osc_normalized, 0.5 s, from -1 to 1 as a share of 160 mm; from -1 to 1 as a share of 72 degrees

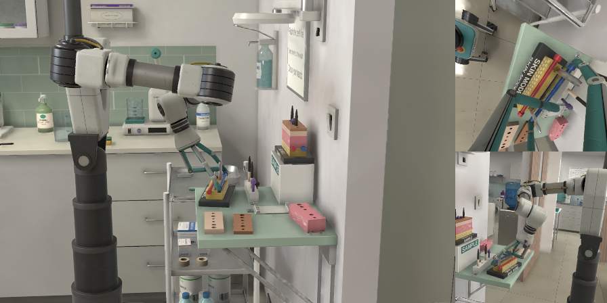R 362 91 41, 41 -3 -91, 91 -7 41, 162, tips 0 53 154, 90 52 196, -91 52 196. Base. Camera 518 -1808 611, -5 97 -23, 100 5 0

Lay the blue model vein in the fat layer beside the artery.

[-0.006, -0.001, -0.064, -0.003, 0.001, -0.005, -0.68, 0.000, 0.000, 0.000, 0.000, 0.000, 0.000, 0.000, 0.000, 0.000, 0.000, 0.000, 0.000]
